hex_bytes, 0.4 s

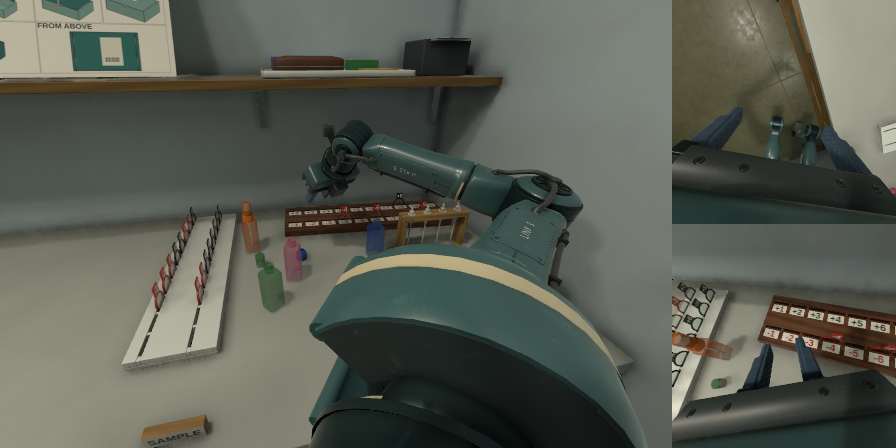R -44 276 640, -35 73 58, 83 -3 55, 32. L -518 159 -53, 0 100 0, 39 0 92, 110. Base. Head -67 29. Camera 406, 0 49 87, 100 0 0

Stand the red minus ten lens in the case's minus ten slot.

77A40171DA6F7C5531B4C800800800800800800000800800800800800
